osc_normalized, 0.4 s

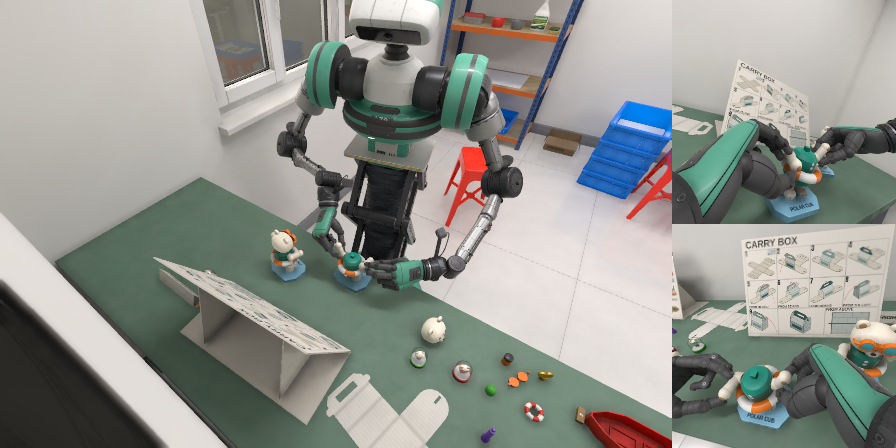R 397 -11 907, 18 61 -77, 94 -32 -4, 0, tips 14 40 122, 15 61 125, 7 45 62, -10 42 56, -22 42 51. L 406 90 904, -5 -95 -31, -89 19 -43, 23, tips 15 -28 124, 24 -66 126, 6 -65 125, -10 -40 67, -21 -39 60. Base. Camera 983 248 1619, -66 -31 -68, -40 92 -2

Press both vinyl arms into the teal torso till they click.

[-0.007, 0.039, -0.001, -0.015, -0.061, 0.000, 1.00, 0.001, -0.011, 0.012, 0.003, -0.009, -0.016, 0.000, 0.000, 0.000, 0.000, 0.000, 0.000, 0.000, 0.000, 0.000, -0.011, -0.033, -0.004, 0.000, 0.000, 0.000, 0.52, 0.000, 0.000, 0.000, -0.005, 0.001, -0.006, 0.000, -0.007, 0.004, 0.000, 0.000, 0.000, 0.000, 0.000, 0.000, 0.000, 0.000, 0.000]
